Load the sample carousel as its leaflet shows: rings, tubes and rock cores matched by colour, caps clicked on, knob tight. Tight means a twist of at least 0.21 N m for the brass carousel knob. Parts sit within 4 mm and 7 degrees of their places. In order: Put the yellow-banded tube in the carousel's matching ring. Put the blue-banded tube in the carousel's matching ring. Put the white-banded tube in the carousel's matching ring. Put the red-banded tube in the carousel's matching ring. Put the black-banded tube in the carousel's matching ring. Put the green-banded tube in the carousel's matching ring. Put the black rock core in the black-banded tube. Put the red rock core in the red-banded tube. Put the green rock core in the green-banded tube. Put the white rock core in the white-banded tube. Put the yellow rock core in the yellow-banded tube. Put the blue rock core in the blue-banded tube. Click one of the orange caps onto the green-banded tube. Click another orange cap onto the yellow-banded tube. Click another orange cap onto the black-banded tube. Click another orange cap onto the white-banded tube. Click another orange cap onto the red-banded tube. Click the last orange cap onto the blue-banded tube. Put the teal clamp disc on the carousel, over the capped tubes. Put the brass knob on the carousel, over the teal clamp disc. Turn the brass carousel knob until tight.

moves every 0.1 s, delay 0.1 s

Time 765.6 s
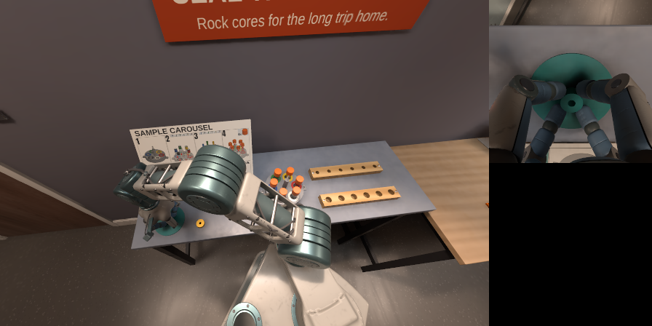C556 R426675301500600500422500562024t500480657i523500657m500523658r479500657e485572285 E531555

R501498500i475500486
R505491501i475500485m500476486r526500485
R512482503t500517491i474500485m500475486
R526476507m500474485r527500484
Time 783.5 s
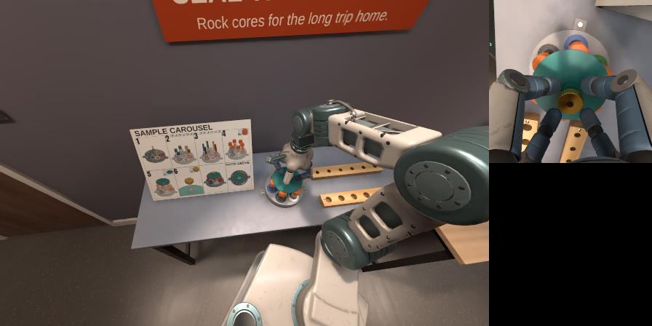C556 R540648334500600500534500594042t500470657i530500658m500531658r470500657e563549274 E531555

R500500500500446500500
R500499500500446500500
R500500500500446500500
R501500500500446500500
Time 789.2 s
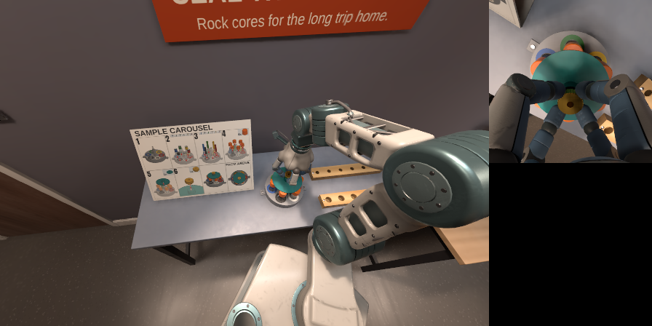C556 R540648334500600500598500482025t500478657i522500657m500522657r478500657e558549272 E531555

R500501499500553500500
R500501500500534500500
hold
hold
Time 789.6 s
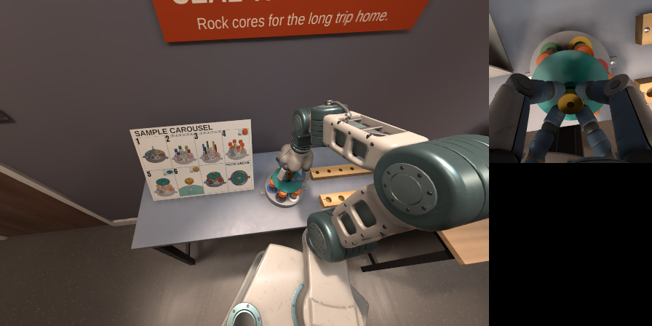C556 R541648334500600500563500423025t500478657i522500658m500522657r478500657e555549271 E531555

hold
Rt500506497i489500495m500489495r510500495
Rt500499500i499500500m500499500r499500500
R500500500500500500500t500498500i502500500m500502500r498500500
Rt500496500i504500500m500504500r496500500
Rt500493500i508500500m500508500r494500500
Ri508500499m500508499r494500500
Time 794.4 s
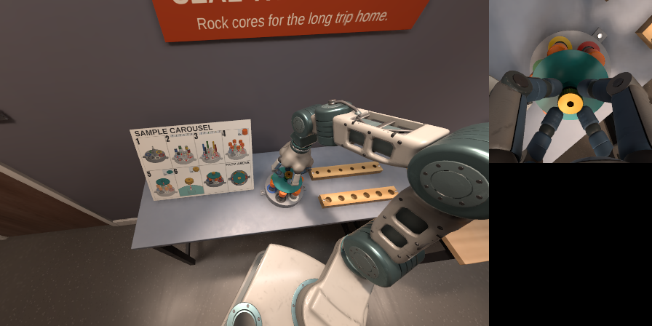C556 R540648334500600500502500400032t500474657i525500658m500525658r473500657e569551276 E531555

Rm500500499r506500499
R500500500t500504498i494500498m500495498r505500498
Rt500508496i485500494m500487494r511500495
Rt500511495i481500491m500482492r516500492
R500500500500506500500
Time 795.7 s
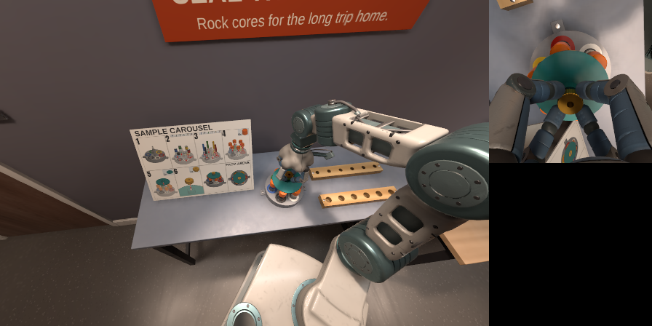C556 R540648333500600500414500449026t500478657i522500658m500522657r477500657e568550276 E531555

R500499500500557500500
R500500500500557500500e500500500
R500500500500556500500
R500500500500556500500
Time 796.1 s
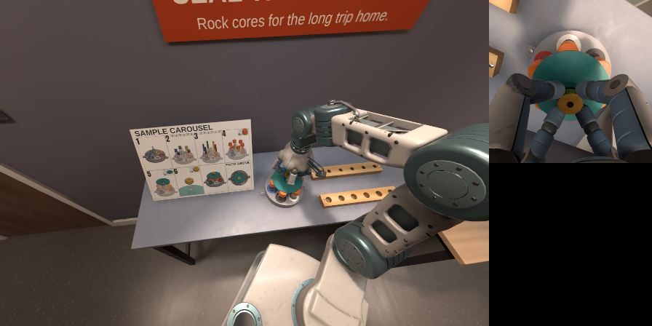C556 R540648333500600500404500530025t500478657i522500658m500522657r477500657e568550275 E531555

R500500500500557500500
R501500500500557500500
R501500500500557500500
R500500500500557500500
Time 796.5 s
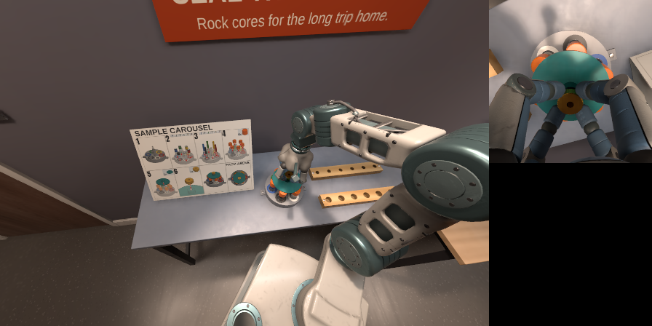C556 R540648334500600500457500590025t500478657i522500658m500522657r478500657e566550275 E531555

R500500500500556500500
R500500500500556500500
R500500500500557500500
R500500499500557500500
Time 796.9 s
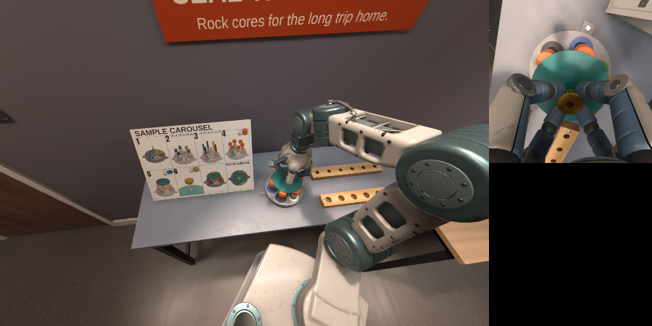C556 R540648334500600500538500592025t500478657i522500658m500522657r477500657e564549274 E531555

R500500499500556500500
R500500499500556500500i477501488m501478489r521501489
R500500499500557500500e495500498
R500500499500557500500
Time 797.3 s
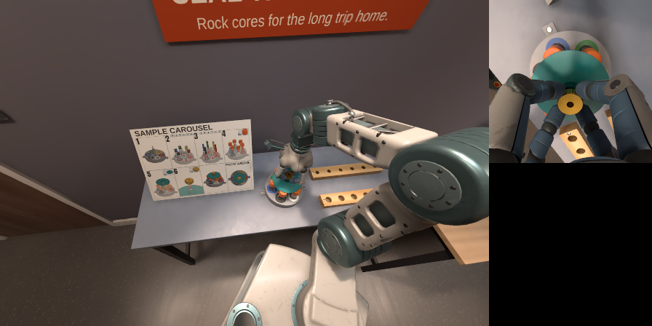C556 R540648334500600500594500534025t500478657i522500658m500522657r478500657e560549273 E531555

R500500499500556500500
R500500500500557500500
R500500500500557500500
R500500499500544500500
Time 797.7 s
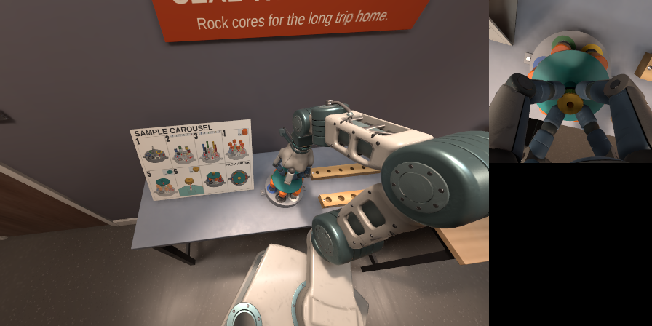C556 R540648334500600500588500453025t500478657i522500658m500522657r478500657e557549272 E531555

R500500500500522499500
Ri477501488m501478489r521501489
R500500500500500500500t500511495i480501490m501481491r518501491
Rt500509496i483501492m501484493r515501493
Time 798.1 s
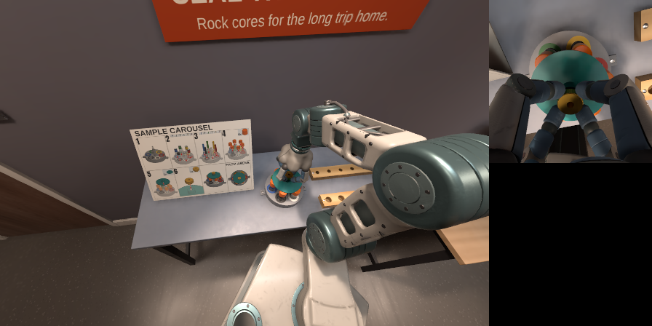C556 R540648334500600500562500422025t500478657i522500658m500522657r478500657e555549272 E531555

Ri483501492m502484493r515501493
Rt500505498i491500496m501492497r508500497
Rt500501500i499500500m500499500r501500500
Rt500498500i502500500m500502500r498500500
Rt500496500i504500500m500504500r496500500
Rt500493499i508500499m500507499r493500499
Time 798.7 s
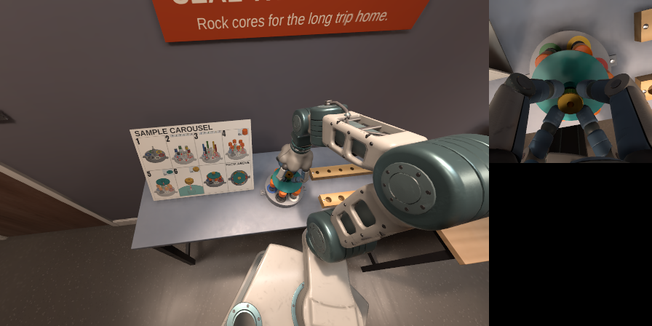C556 R540648334500600500563500422030t500476658i524500658m500524658r475500658e555549272 E531555

Rm500507499
Rt500496500i505500500m500504500r496500500
Ri501500500
R500500500500488500500
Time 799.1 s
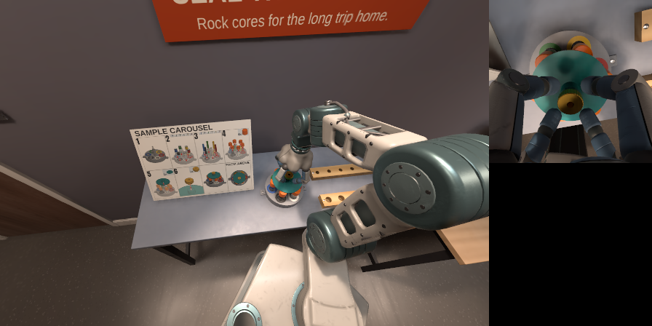C556 R540648334500600500563500422042t500469657i531500658m500530657r470500657e555549272 E531555

R500500500500467500500
R500500500500451500500
R500500500500446500500
R500500500500446500500
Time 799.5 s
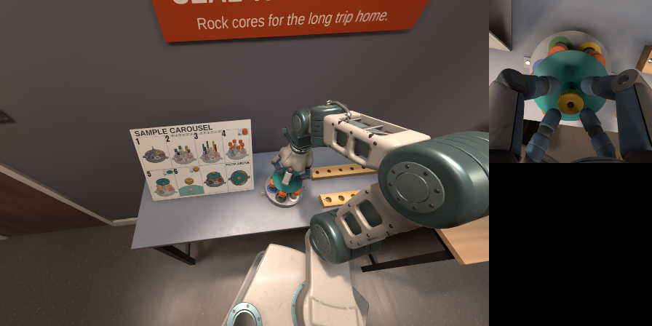C556 R540648334500600500593500463043t500469657i531500658m500531658r469500658e557549272 E531555

R500500500500446500500
R501499500500445500500
R500499500500445500500
R500500500500446500500
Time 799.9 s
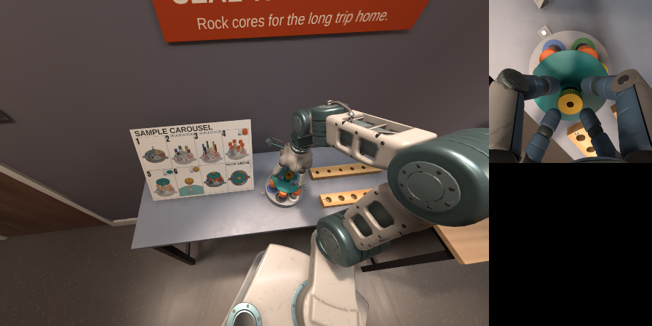C556 R540648334500600500591500542043t500469657i531500658m500530658r469500658e560549273 E531555

R500500500500446500500
R500500500499445500500
R500500499499445500500
R500500499500446500500
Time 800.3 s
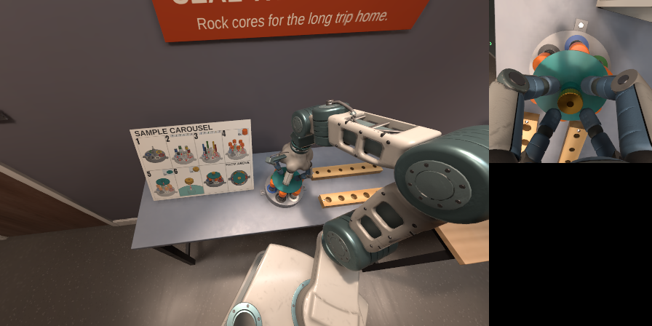C556 R540648334500600500533500594043t500469657i531500658m500530658r469500658e563549274 E531555

R501499500500446500500
R500500500500446500500
R500500500500445500500
R500500500500445500500
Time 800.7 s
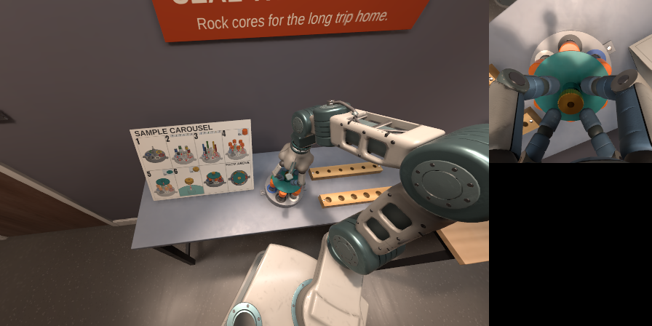C556 R540648333500600500455500590043t500469657i531500658m500530658r469500658e565549275 E531555

R500500500500446500500
R500500500500446500500
R500500500500446500500
R500499500500445500500
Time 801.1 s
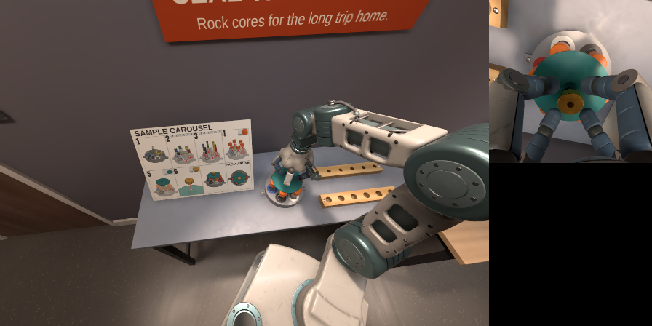C556 R540648333500600500405500530043t500469657i531500658m500530658r469500658e567550275 E531555

R500500500500445500500
R500500500500446500500
R500500500500446500500
R500499500500446500500
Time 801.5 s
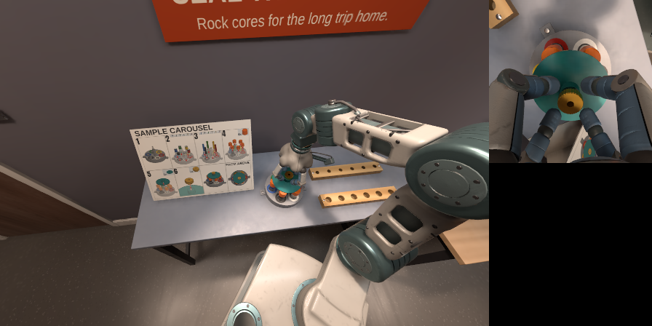C556 R540648334500600500412499452043t500469657i531500658m500530658r469500658e568550276 E531555

R500500500501445500500
R500500500501445500500
R501500500500446500500
R500500500500458500500
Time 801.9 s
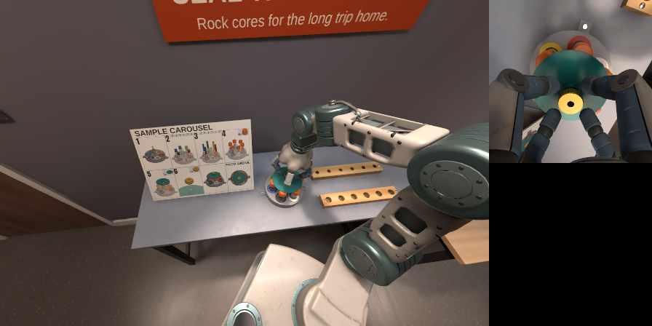C556 R540648334500600500474500403043t500469657i531500658m500530658r469500658e569550276 E531555

R500500500500479500500
hold
hold
Rt500505500i495500500m500494500r505500500
hold
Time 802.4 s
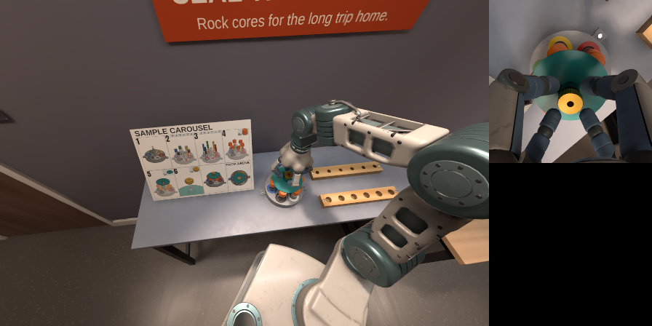C556 R540648334500600500502500400043t500469657i531500658m500530658r469500658e569551276 E531555

Rt500505500i495500500m500494500r505500500
Rt500505500i495500500m500494500r505500500
Rt500505500i495500500m500494500r505500500
Rt500505500i495500500m500499500r505500500
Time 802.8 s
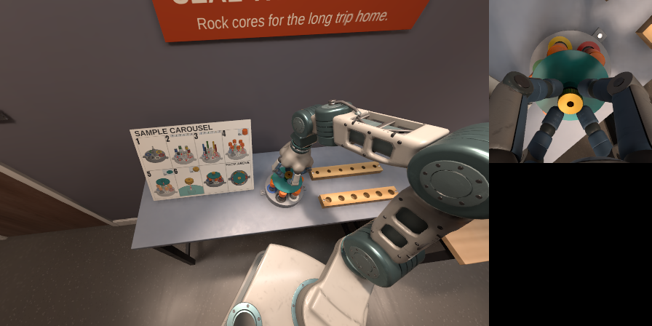C556 R540648334500600500502500400031t500475657i525500658m500524658r475500658e569551276 E531555

Rt500502498i496500498m500494497r504500498
Rt500507496i488500494m500486493r512500494
Rt500512494i480500490m500478489r519500490
Rt500514494i479500489m500477488r521500489
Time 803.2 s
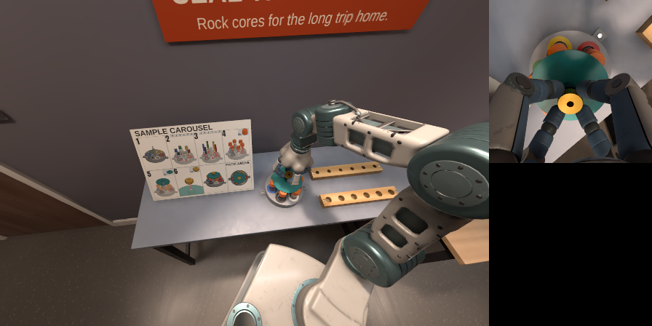C556 R540648333500600500502500400027t500476657i523500657m500523658r477500657e569551276 E531555

R500499500501502500500
R500499500501511500500
R500499500500524500500
R500499500500539500500m500478489
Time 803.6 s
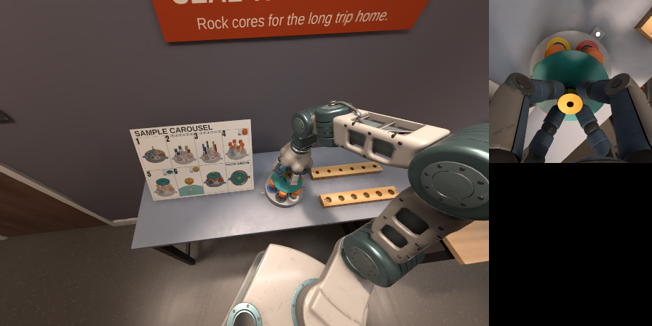C556 R540648334500600500491500400026t500477657i523500657m500522657r477500657e569550276 E531555

R500499500500550500500
R500499500500555500500
R500499500500557500500
R500500500500557500500
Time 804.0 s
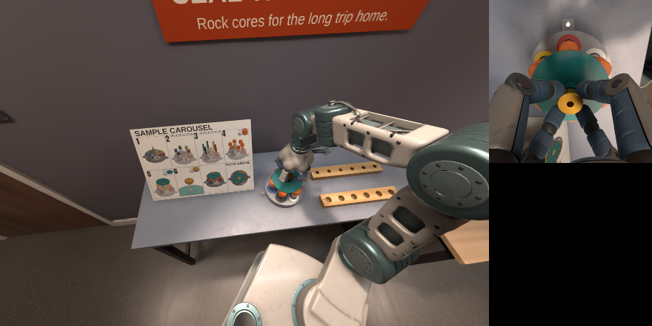C556 R540648333500600500427500432026t500477657i523500657m500522657r477500657e569550276 E531555

R501500500500557500500
R501499500500557500500
R501500500500557500500e500500501
R500500500500556500500
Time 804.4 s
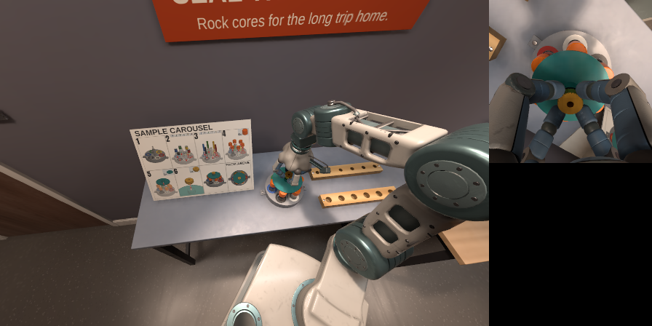C556 R540648333500600500400500509026t500477657i522500657m500522657r477500657e568550275 E531555

R501500500500556500500
R500500500500557500500
R500500500500557501500
R501500500500557501500
